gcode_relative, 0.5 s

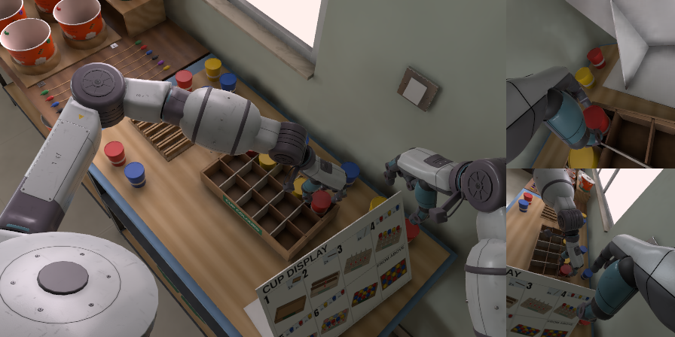R 654 -359 389, 0 0 -100, 64 77 0, 48, tips 22 11 153, 22 104 155, 8 55 93. L 744 -190 96, 0 0 -100, -47 88 0, 31, tips 22 -22 153, 22 -93 155, 9 -55 82. Camera 112 -285 1169, 49 24 -84, 48 -88 2

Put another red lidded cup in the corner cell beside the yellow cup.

T1 G91 G1 X0.0 Y0.1 Z0.0 A0.0 B0.0 C0.0 S48.3
T2 G91 G1 X0.1 Y0.0 Z-12.5 A0.0 B0.0 C0.0 S16.4
